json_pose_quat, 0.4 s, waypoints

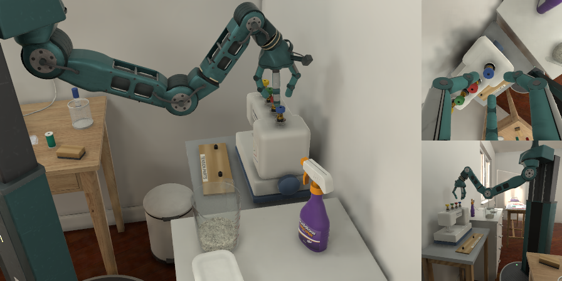R 497 -397 337, 3 -4 -100, -88 47 -5, 52, tips 0 -35 152, 29 17 152, -29 17 152. Base. Camera -475 -979 909, 64 55 -53, 63 -78 -5
{"arm": {"position": [0.497, -0.397, 0.337], "rotation": [0.003, -0.512, 0.858, -0.026], "gripper": 0.052, "thumb": [0.000, -0.035, 0.152], "index": [0.029, 0.017, 0.152], "middle": [-0.029, 0.017, 0.152]}, "base": [0.000, 0.000, 0.000]}

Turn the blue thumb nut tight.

{"arm": {"position": [0.452, -0.355, 0.350], "rotation": [0.022, -0.564, 0.813, -0.146], "gripper": 0.091, "thumb": [0.000, -0.054, 0.152], "index": [0.047, 0.027, 0.152], "middle": [-0.047, 0.027, 0.152]}}
